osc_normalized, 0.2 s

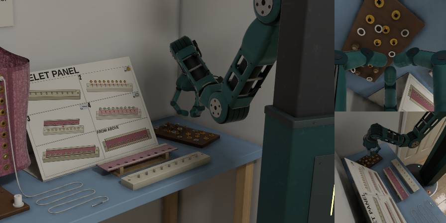R 529 13 835, 0 0 -100, -64 77 0, 12, tips 0 -14 137, 12 7 136, -12 7 136. Base. Camera -1028 729 1391, 88 -36 -30, -37 -93 3

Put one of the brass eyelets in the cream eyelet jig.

[-0.028, 0.019, -0.084, 0.000, 0.000, 0.000, 0.84, 0.000, 0.000, 0.000, 0.000, 0.000, 0.000, 0.000, 0.000, 0.000, 0.000, 0.000, 0.000]
